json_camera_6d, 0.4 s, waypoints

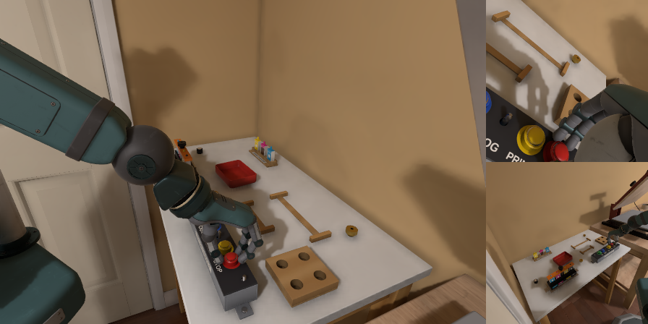R -21 160 469, -1 90 43, 97 -10 23, 22, tips 14 27 124, 24 64 126, 6 64 125. Base. Camera 1263, 0 -90 -43
{"arm": {"position": [-0.021, 0.160, 0.469], "rotation": [-0.255, -0.414, 0.874, 0.967, -0.102, 0.233], "gripper": 0.022, "thumb": [0.014, 0.027, 0.124], "index": [0.024, 0.064, 0.126], "middle": [0.006, 0.064, 0.125]}, "base": [0.000, 0.000, 0.000]}

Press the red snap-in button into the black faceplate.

{"arm": {"position": [-0.019, 0.145, 0.461], "rotation": [-0.253, -0.413, 0.875, 0.967, -0.102, 0.232], "gripper": 0.032, "thumb": [0.015, 0.023, 0.124], "index": [0.024, 0.071, 0.126], "middle": [0.006, 0.070, 0.125]}, "base": [0.000, 0.000, 0.000]}
